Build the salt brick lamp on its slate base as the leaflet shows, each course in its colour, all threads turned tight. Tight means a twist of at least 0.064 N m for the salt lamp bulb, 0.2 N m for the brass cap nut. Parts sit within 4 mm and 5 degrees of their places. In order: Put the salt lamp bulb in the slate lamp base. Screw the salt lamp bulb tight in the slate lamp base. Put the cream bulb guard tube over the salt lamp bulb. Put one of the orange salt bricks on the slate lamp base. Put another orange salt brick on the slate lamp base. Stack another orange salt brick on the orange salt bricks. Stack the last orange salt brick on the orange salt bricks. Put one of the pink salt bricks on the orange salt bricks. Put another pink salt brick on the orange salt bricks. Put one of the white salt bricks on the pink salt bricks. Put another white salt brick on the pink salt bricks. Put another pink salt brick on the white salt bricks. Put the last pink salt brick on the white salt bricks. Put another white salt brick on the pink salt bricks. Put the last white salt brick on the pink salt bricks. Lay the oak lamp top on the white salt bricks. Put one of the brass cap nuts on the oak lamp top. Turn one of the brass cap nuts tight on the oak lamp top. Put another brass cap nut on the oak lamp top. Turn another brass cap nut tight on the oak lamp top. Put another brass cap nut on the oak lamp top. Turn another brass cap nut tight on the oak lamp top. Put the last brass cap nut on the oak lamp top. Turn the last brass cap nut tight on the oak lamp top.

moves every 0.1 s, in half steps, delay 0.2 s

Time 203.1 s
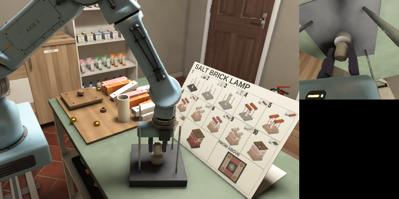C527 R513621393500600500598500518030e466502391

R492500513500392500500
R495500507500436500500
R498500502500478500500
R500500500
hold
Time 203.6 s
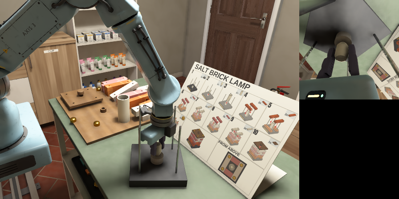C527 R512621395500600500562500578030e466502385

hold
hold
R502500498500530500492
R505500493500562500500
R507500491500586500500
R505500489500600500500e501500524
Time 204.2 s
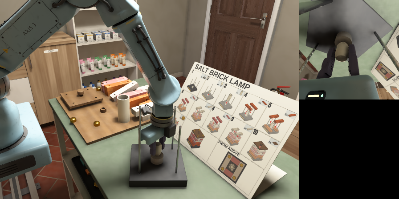C527 R512621394500600500574500568030e466502386

R503500490500592500500
R503500492500570500500
R504500497500536500500
R504500499500510500500
R504500501500500498495
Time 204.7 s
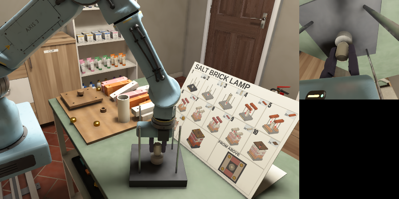C527 R513621392499600500600501498025e466502392

hold
hold
R504500501500490500510
R507500503500476500505
R503500508500440500500
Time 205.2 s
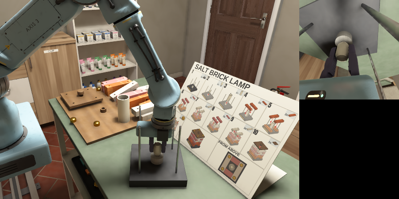C527 R513621392500600500600500496025e466502393

R496502513500404500500
R494500513500388500500
R493500511500394500500
R495500507500434500500e498500472
R498500502500478500500
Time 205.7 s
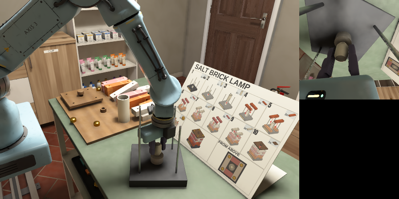C527 R512621394500600500576500565030e466502388

hold
R500500500500500500500
hold
R500500500500506500492
R502500498500530500500
R503500493500558500500
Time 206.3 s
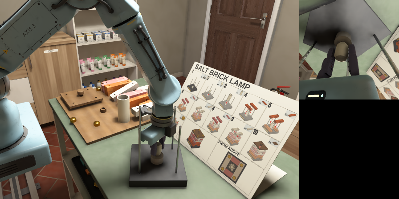C527 R512621395500600500562500579030e466502384

R505500491500586500500
R507500491500602500500
R505500491500592498495
R503500493500568498500
R503500495500538500500
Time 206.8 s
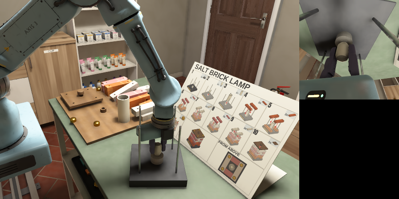C527 R513621393499600500596501528025e466502390

hold
hold
R504500501500490500510
R505500503500476500505
R503500508500440500500
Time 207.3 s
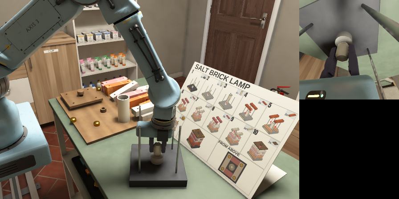C527 R513621392500600500600500495025e466502393

R495500511500404500500
R493500511500388500500e499500462
R492500511500394500500e501502464
R495500507500436500500
R499500504500478500500
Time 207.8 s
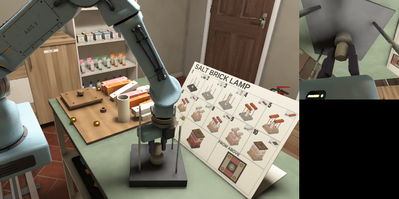C527 R513621394500600500582500558030e466502387

hold
hold
R502500498500516500490
R501500496500530500500
R501500496500536500500
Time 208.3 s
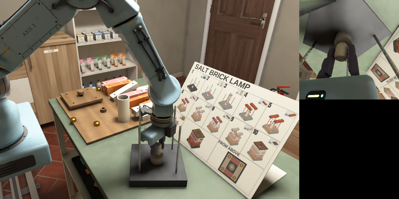C527 R512621395500600500563500578030e466502385

R504500497500536500500
R504500497500536500500
R504500497500534498500
R504500497500534500493
R506500497500534500504
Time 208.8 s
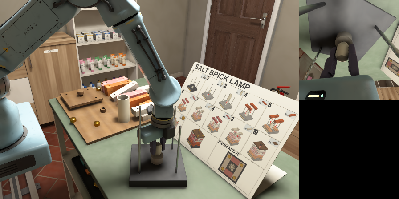C527 R512621394499600500583500555025e466502387

R504500497500536500500
R506500497500536500500
R504500497500534500500
R504500497500534500500
R504500497500526500500
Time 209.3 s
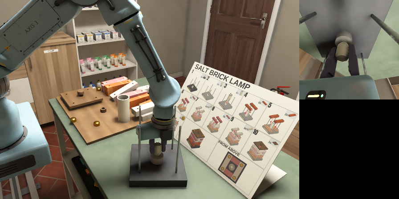C527 R513621393500600500597500525025e466502390

R504500497500516500500
R504500499500512500500
R504500499500512500500
R504500499500510500500
R504500499500510500500e500500498
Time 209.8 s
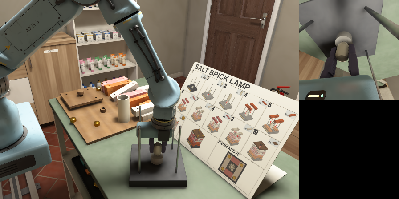C527 R513621392500600500600500503025e466502392

Re501500496
R504500499500502500500
hold
hold
R506500501500492500510
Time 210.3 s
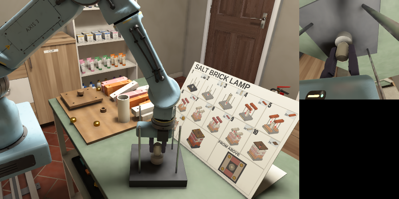C527 R513621392500600500600500496025e467502392

R507500503500476500506
R503500508500440500500
R495502511500406500500
R492500511500390500500
R492500511500394500500
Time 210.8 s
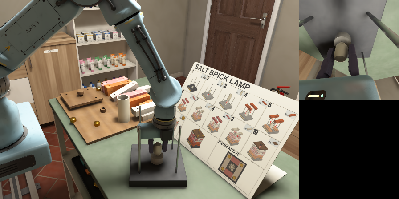C527 R513621393500600500596500529031e467502390

R495500507500434500500e499500476
R498500502500478500500
hold
hold
R502500498500516500490
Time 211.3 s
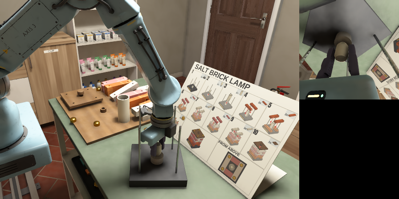C527 R512621395500600500561500579031e466502384

R501500496500532500500
R502500498500536500500
R504500497500536500500
R504500497500536500493
R504500497500534500493
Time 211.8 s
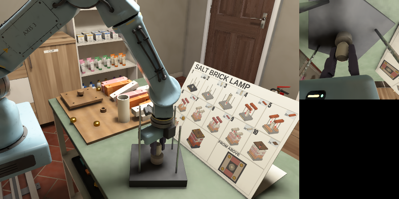C527 R512621394500600500577500564025e466502386

R504500497500534500504
R504500497500536500500
R504500497500536500500
R504500497500536500500
R504500497500536500500
